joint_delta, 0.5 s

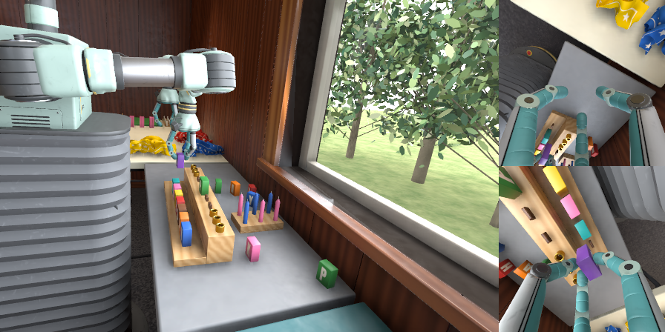R joints 97 1 -99 101 -112 95 132, 387 87 148, -3 0 -100, -48 88 2, 21, tips 0 -13 146, 25 13 148, -11 8 147. L joints 104 78 -97 122 -122 116 63, 364 399 203, 0 0 -100, 54 84 0, 49, tips 0 33 146, 28 -17 147, -28 -17 147. Torso joints 331. Base. Camera 230 -884 427, 37 88 -29, 93 -36 11

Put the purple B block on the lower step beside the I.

R436474465488452463549485t500501500i494497498m503501499 L500500500500500500500501t500500500i500500500m500500500 B500500500
